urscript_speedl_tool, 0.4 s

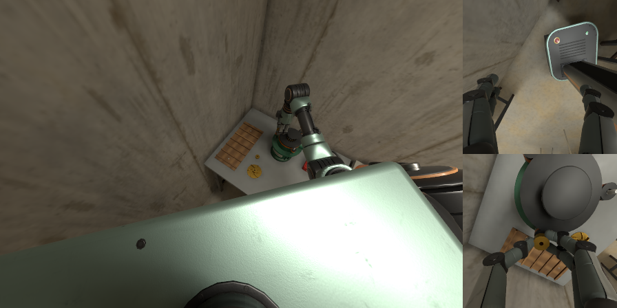R 250 667 468, -1 100 0, -1 0 -100, 14, tips 0 -16 145, 12 16 146, -12 15 146. L -272 813 -107, 0 100 0, 100 0 -4, 126, tips 0 75 146, 12 -74 147, -12 -74 147. Base. Camera 867, 0 90 44, 100 0 0

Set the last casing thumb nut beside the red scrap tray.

speedl(in_tool([0.008, 0.020, -0.060, 0.00, 0.00, 0.17]), a=5) # right
rq_move(254) # right
set_thumb([0.000, 0.023, -0.017]) # right
set_index([0.000, -0.019, -0.008]) # right
set_middle([0.000, -0.021, -0.010]) # right
speedl(in_tool([0.000, 0.000, 0.000, 0.00, 0.00, 0.00]), a=5) # left
rq_move(0) # left
set_thumb([0.000, 0.000, 0.000]) # left
set_index([0.000, 0.000, 0.000]) # left
set_middle([0.000, 0.000, 0.000]) # left
set_base([0.000, 0.000, 0.000])
